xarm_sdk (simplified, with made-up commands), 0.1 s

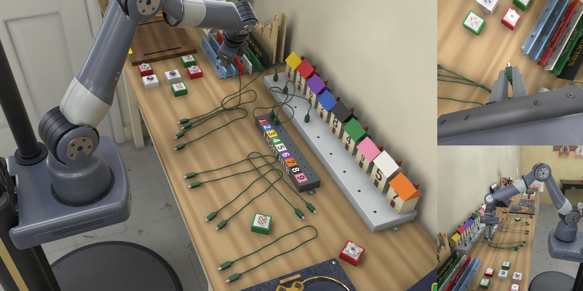R 549 262 997, -4 46 -89, 64 70 33, 11. Base. Camera 117 -913 1848, 24 68 -70, 94 -33 0
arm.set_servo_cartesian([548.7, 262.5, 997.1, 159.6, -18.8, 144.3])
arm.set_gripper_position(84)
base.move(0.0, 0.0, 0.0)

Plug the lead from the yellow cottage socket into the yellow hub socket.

arm.set_servo_cartesian([557.8, 231.6, 1002.0, 157.9, -10.4, 148.3])
arm.set_gripper_position(0)
base.move(-0.1, 0.0, 0.0)
